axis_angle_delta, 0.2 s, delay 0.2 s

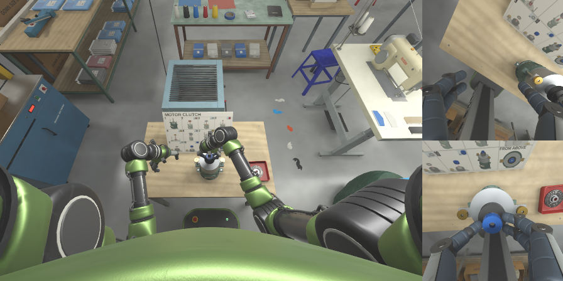R 428 9 989, 0 -1 -100, 4 -100 1, 33, tips 0 -26 145, 12 25 146, -12 24 146. L 378 219 1026, 0 0 -100, 51 -86 0, 89, tips 0 54 145, 12 -53 146, -12 -53 146. Base. Head 0 63. Camera 96 0 1824, 45 0 -89, 0 -100 0

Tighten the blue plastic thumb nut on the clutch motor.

right position: 0.0 0.1 -0.1; rotation: 0.01 0.01 1.00 44.9; gripper: 2.7; thumb: 0.0 0.3 0.1; index: 0.0 -0.4 0.1; middle: 0.0 -0.4 0.1
left position: 0.0 0.0 0.0; gripper: 8.9; thumb: 0.0 0.0 0.0; index: 0.0 0.0 0.0; middle: 0.0 0.0 0.0
base: 0.0 0.0 0.0
